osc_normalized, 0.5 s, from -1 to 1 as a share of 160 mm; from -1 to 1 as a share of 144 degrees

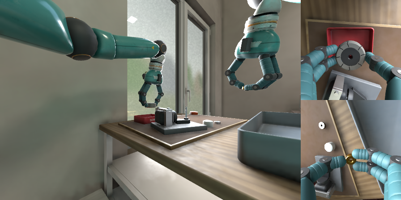R 540 -215 142, 30 1 -95, -84 -48 -27, 9, tips 0 -16 129, 12 10 131, -12 10 130. L 693 84 97, 15 16 -98, 71 -70 -1, 45, tips 0 31 145, 12 -30 147, -12 -31 147. Base. Head 8 0. Camera 173 12 112, 99 14 0, 14 -99 0

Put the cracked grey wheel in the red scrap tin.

[0.000, 0.000, 0.000, 0.000, 0.000, 0.000, 0.90, 0.000, 0.000, 0.000, 0.000, 0.000, 0.000, 0.000, 0.000, 0.000, 0.055, 0.054, -0.168, -0.001, 0.003, 0.019, 0.52, 0.000, 0.000, 0.000, 0.000, 0.000, 0.000, 0.000, 0.000, 0.000, 0.000, 0.000, 0.000, 0.000, 0.000]
